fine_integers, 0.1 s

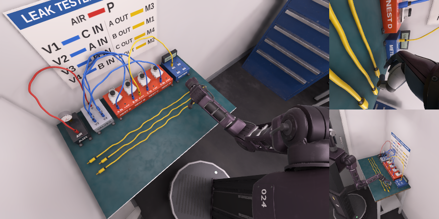R 254 -540 825, -43 -51 -74, 77 -64 0, 10, tips 14 24 90, 14 56 92, 5 37 62, -8 34 56, -18 32 50. Base. Camera 353 -13 1525, 5 -45 -89, -98 -19 4
25400,-53967,82462,24256,11377,-9384,977,1397,2381,9002,1438,5553,9179,523,3684,6232,-833,3406,5559,-1785,3245,5028,0,0,0

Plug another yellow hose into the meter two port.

25351,-54149,80308,24333,11279,-9383,975,1326,2290,9034,1431,5611,9148,520,3656,6206,-837,3420,5555,-1754,3236,5019,-5,17,0
